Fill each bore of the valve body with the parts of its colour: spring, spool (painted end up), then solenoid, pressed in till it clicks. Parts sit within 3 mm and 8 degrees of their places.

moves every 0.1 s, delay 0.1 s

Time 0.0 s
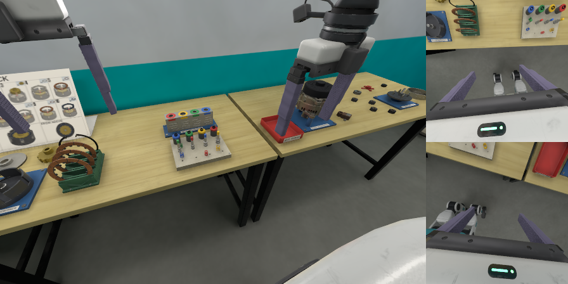C541 R554561331500600500591500542128e614503287 L436546314500600500591500542128e409493246

hold
B502500504
B508500514
B515500528
L498501501 B522501541
R498500501 B529502553
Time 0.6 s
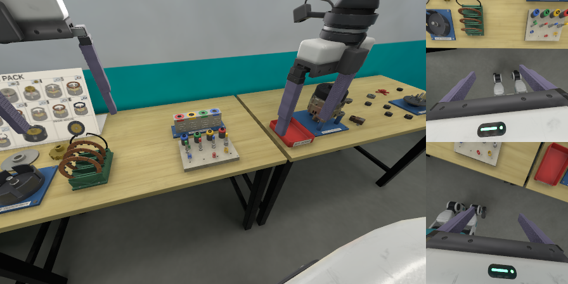C541 R554561331500600500591500542128e616503284 L436546314500600500591500542128e410493246

B534502562
R498500501 L498501500 B536502568
B538502571
B539503572
B537503570
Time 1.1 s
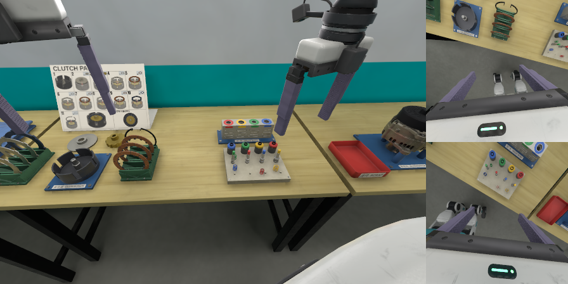C541 R553561331500600500591500542128e616502282 L436546314500600500591500543128e410493246

B534502565
B531501557
B526501547
B519501536
R501500499 L501499500 B511501523
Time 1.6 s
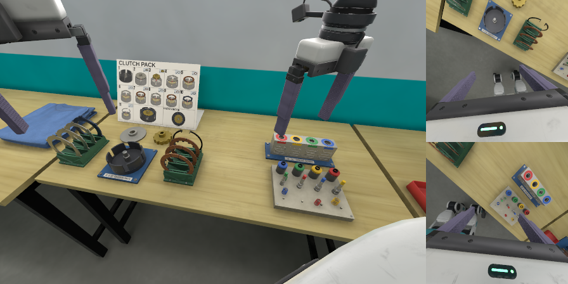C542 R553561331500600500591500542128e615502284 L436547314500600500591500542128e410493245

B504500509
R502500499
R502500499 L502500500
hold
hold
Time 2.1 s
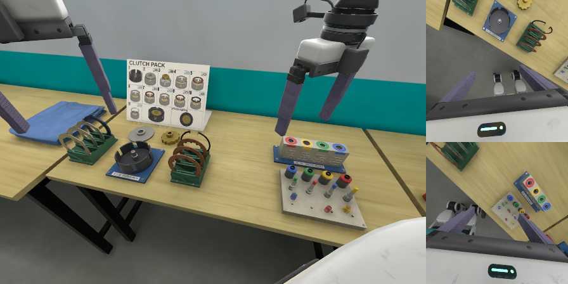C541 R554561331500600500591500542128e614503287 L436546314500600500591500542128e409493246

hold
hold
R500491500500503500460
R500480500500507500460
R502472498500509500460
R503473497500509500500
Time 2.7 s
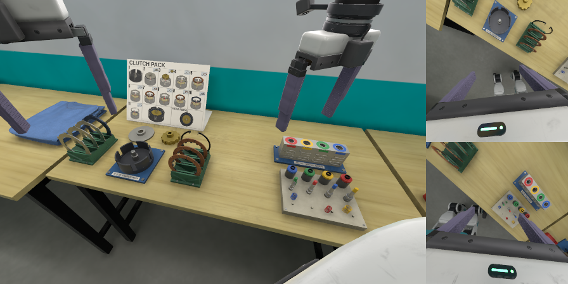C541 R554557331500600500593500538128e613501286 L436547314500600500591500542128e409493246

R506493495500509500460
R508517494500510500460
R509537493500510500460
R509548493500510500460
R508551493500510500460
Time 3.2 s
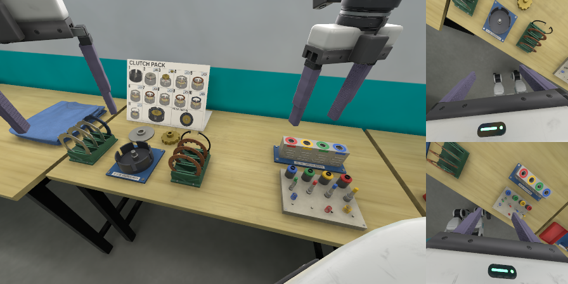C541 R557559328500600500598500520088e617504283 L436547314500600500591500542128e409493246

R508551493500509500460
R509551493500509500478e515548503
R507550493500509500500e512553503
R505542494500508500500e505517496
R505532496500506499500e502487491
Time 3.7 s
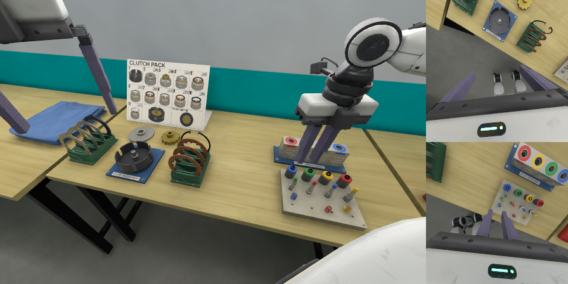C541 R561590323499600500600501501026e626528283 L436547314500600500591500542128e409493245

R506527496500506499500
R505533496500506500500
R505541496500508500500
R504542496500509500500
R502533498500509501500
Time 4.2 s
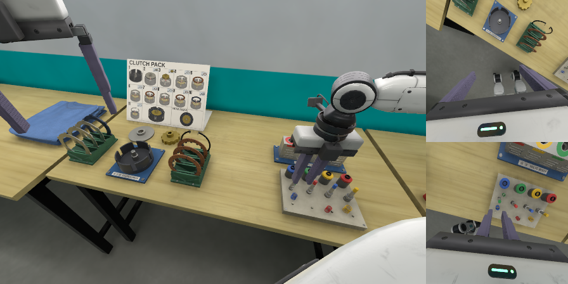C541 R564609321500600500599500487026e626526282 L436546314500600500591500542128e409493246

R501521499500508500500
R500511500500505500500
R500505500
hold
hold
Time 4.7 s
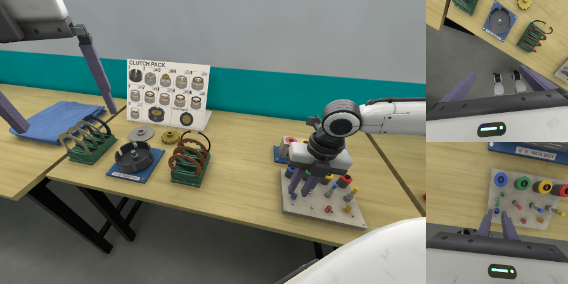C541 R565618321500600500597500477026e626528283 L436546314500600500591500542128e409493246

R499506500
R499512501
R500512501
R500508500
R500504499
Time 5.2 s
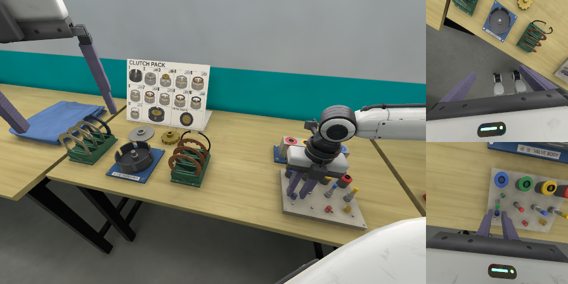C541 R565622321500600500597500477026e626531284 L436546314500600500591500542128e409493246

hold
R500500500
R500500500500500500483
hold
hold
hold
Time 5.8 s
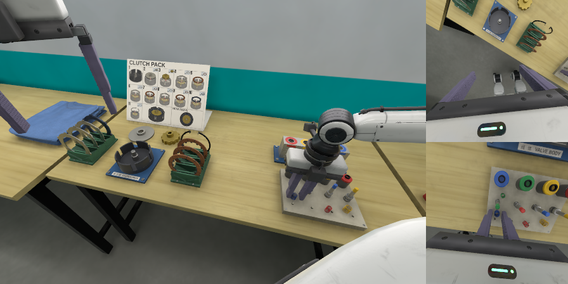C541 R565623321500600500597500477016e626532284 L436546314500600500591500542128e409493246

hold
hold
R500500500500500500494
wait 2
R500490501
R501478502
R507466505
R514460510
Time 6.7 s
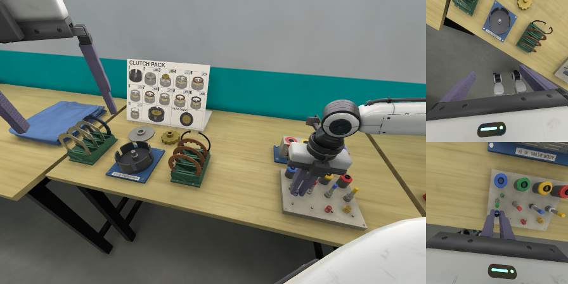C541 R565616322500600500597500477014e626528283 L436546314500600500591500542128e409493246

R524467519
R533479526
R539489531
R542494533
R543496534
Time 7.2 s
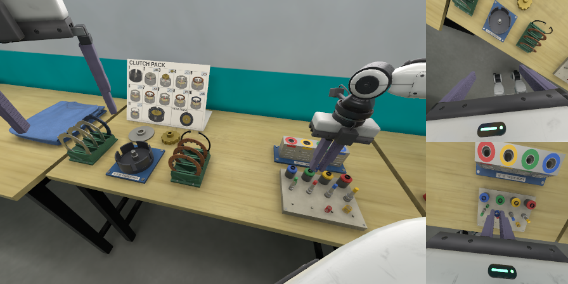C541 R584603337499600499597501477014e626517277 L436546314500600500591500542128e409493246

R543497534
R542497534
R542497534
R540497533
R538498531501500498500
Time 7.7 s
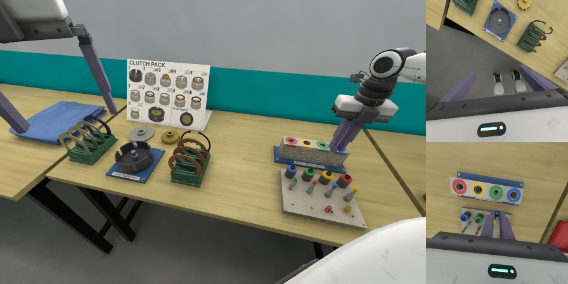C541 R605601353499600499597501477014e626524281 L436546314500600500591500542128e409493246

R530504523
R521511515e494545513
R511510508e495522508
R503506503
R500504500
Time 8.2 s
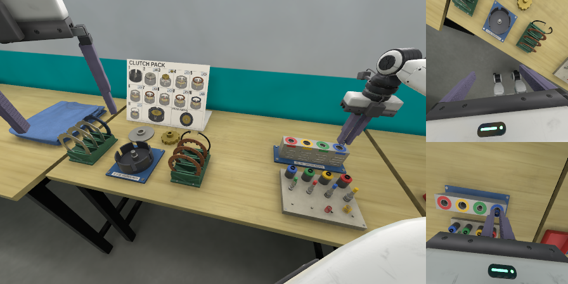C541 R617604362500600500597500477014e624545288 L436547314500600500591500542128e409493245

hold
hold
R499505500
R498510500
R499512500
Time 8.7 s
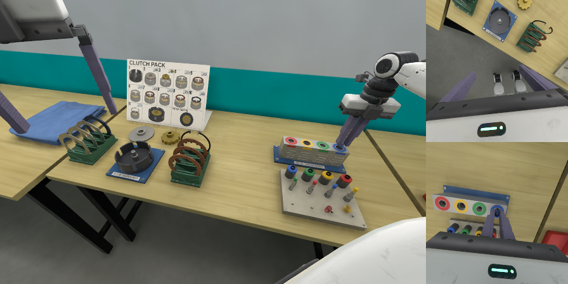C541 R617606362500600500597500477014e625545288 L436547314500600500591500542128e409493246

R500510500500500501511
R500506500
hold
hold
hold
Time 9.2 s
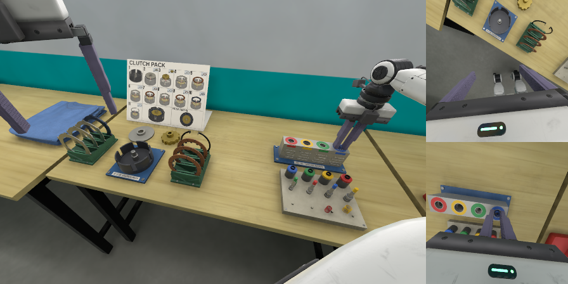C541 R616609362500600500597500477025e625546288 L436547314500600500591500542128e409493246

hold
hold
hold
R499495496
R497491490500500500503
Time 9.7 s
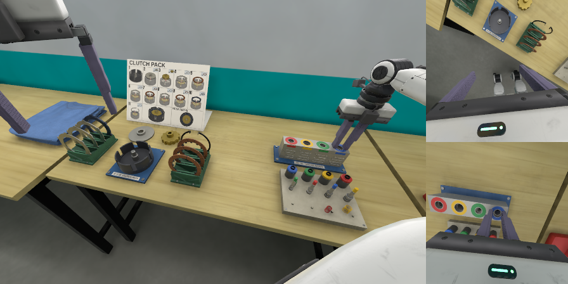C541 R616609362499600500597501477025e625545288 L436547314500600500591500542128e409493246

R493491482
R491494474500500500500
R491495468
R489497461
R486497455
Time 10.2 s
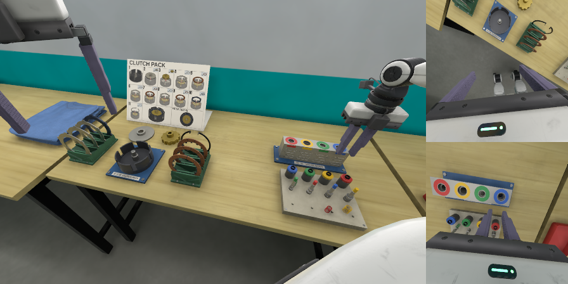C541 R611605346500600501597500478028e625514276 L436547314500600500591500542128e409493246

R485498451
R485499451
R485502452
R485507454
R487516460
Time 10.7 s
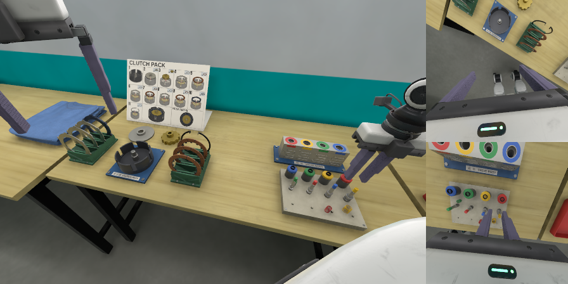C541 R603606320500600501597500477028e623499259 L436547314500600500591500542128e409493246

R490523468
R494524481
R497520492
R499513498
R500507500
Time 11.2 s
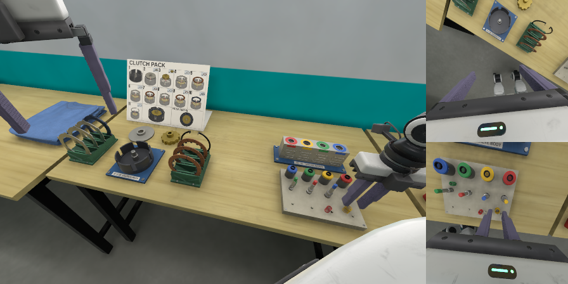C541 R600617310500600500597500477028e622498259 L436547314500600500591500542128e409493246

hold
R500501500
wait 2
R501506500
R501512500
R500512500
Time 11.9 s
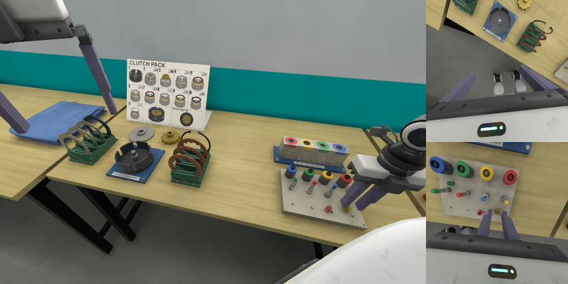C541 R600619310500600500597500478028e623500261 L436547314500600500591500542128e409493246

R500508500
R500504499
hold
hold
R500500501500500500483
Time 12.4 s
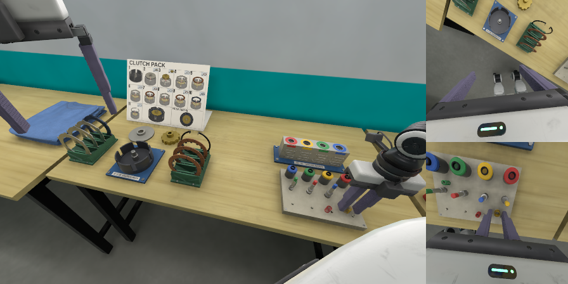C541 R600623310500600500597500478028e623502263 L436547314500600500591500542128e409493246

hold
R500500500
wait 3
R500500500500500500493
hold
hold
R500491501500500500504
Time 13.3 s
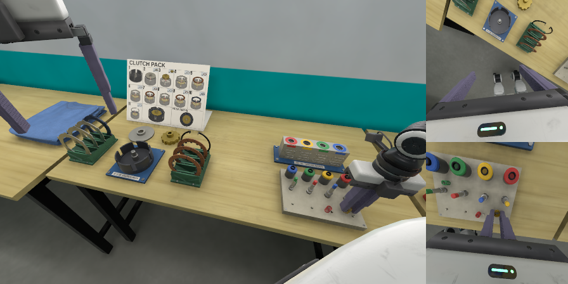C541 R600623310500600500597500478016e623502263 L436547314500600500591500542128e409493246

R500482502
R499472507
R497465516
R495467528
R493475538
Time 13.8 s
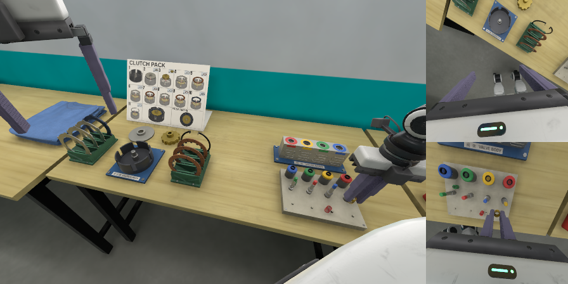C541 R600611314500600500597500477016e622498258 L436547314500600500591500542128e409493246

R491485545
R491491548e502521536
R491494549
R491495548
R492497541
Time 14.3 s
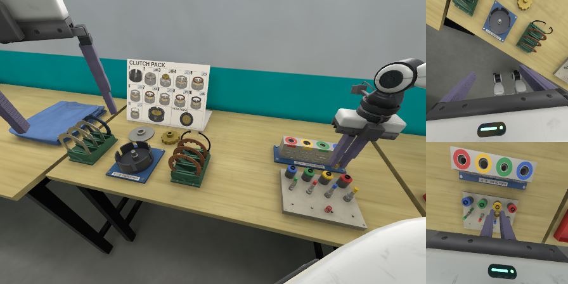C541 R595602338500600499597500478016e624509274 L436546314500600500591500542128e409493246

R493498534e497525525
R494497531e493516523
R495498531e485498524
R494500532e478486526
R493501532501500500500
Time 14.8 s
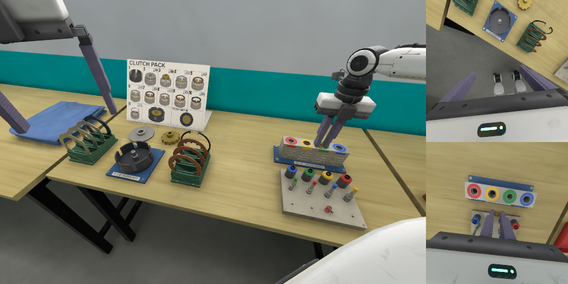C541 R592601357500600499597500477016e620519290 L436547314500600500591500542128e409493246

R494505525
R496508516
R498507508
R499505502
hold
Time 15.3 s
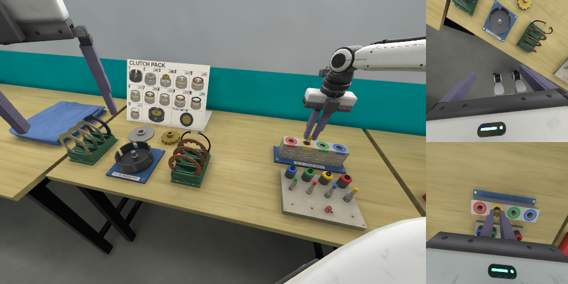C541 R589604369500600500597500477016e611515300 L436547314500600500591500542128e409493245

hold
hold
hold
hold
R501505500
R501510499
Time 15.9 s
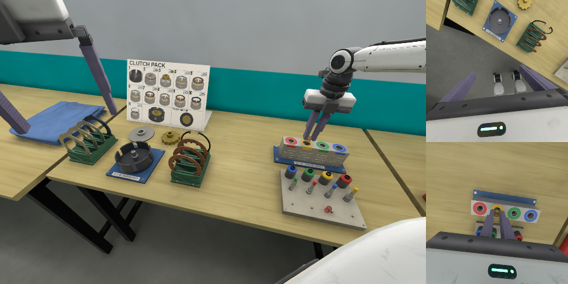C541 R589604369500600500597500477016e611516300 L436547314500600500591500542128e409493246

R500512499
R500510500500500500511
R500506500
hold
hold
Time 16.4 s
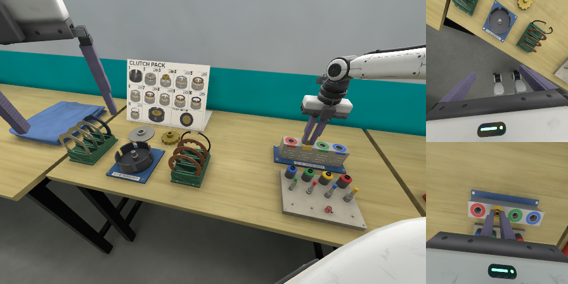C541 R590609369500600500597500477017e611517301 L436547314500600500591500542128e409493246

hold
hold
hold
hold
R500496496500500500496
R499492489
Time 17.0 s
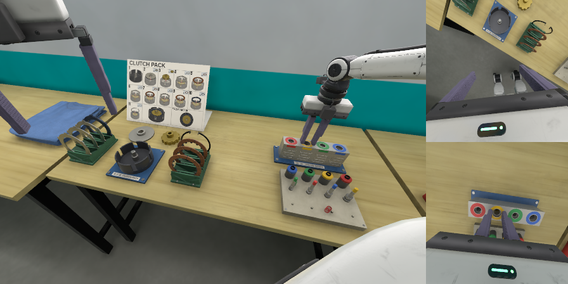C541 R590609368500600500597500477027e611517301 L436547314500600500591500542128e409493246

R499493478
R499496469
R499498466
R498499468e519512476
R497500469e511496479
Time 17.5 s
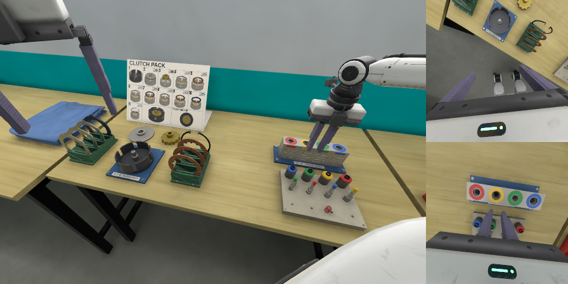C541 R589606353500600501597501477023e623522287 L436547314500600500591500542128e409493246

R498500469e505481480
R499500463
R499501454
R498503449
R497505448
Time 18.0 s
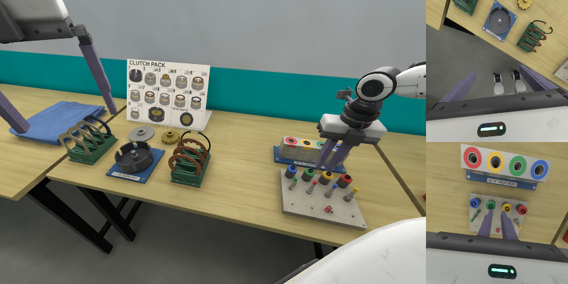C541 R588607333500600501597500477023e624511276 L436547314500600500591500542128e409493246

R497510451
R498516456
R499519469
R499519484
R500515494
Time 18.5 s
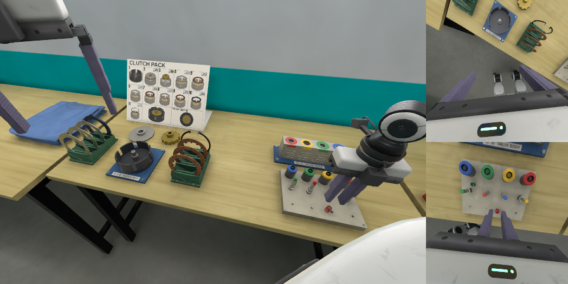C541 R586614311500600500597500477023e622500264 L436547314500600500591500542128e409493246

R500510498
R500504500
hold
hold
R500506500
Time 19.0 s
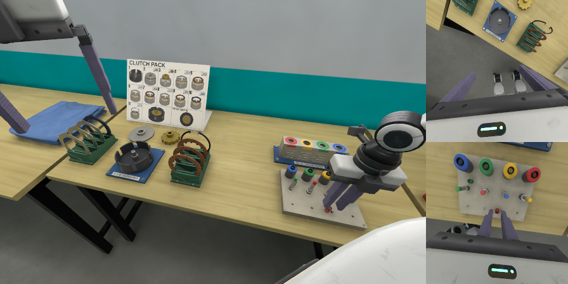C541 R586618310500600500597500477023e622501266 L436547314500600500591500542128e409493246

R500512500
R500513500
R500509500
R500504500
R500501500
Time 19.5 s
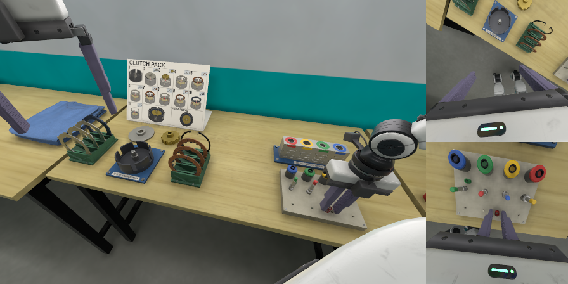C541 R586623310500600500597500477023e623504269 L436547314500600500591500542128e409493246

hold
R500500500500500500485
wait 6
R500500500500500500495
hold
hold
R500491501
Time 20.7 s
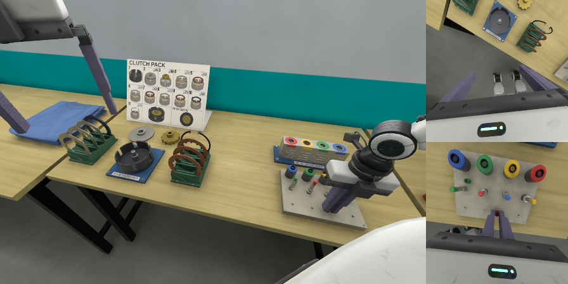C541 R586623310500600500597500477012e623504269 L436547314500600500591500542128e409493246

R499481503
R498472510
R497468520
R494471533
R492479542
